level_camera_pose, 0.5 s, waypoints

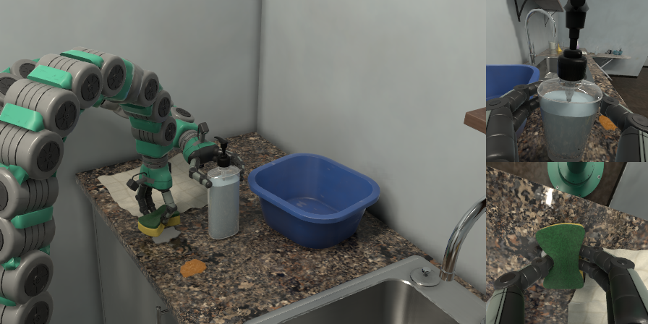R -190 858 1328, -1 100 0, -77 0 63, 27, tips 0 -24 145, 12 20 146, -12 20 146. L -25 747 1331, 56 18 -81, -82 1 -57, 74, tips 0 49 146, 12 -42 146, -12 -42 146. Camera 1817, 1 47 88, 100 -3 0
R452715582499600500423500563027t500500500i500500500m500500500 L494687583556518419418501443074t500500500i500500500m500500500

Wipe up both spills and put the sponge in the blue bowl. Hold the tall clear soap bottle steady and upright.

R453719582500600500423500564012t500512496i500491497m500491497 L494687583556518419418501443059t500487499i500512499m500512499
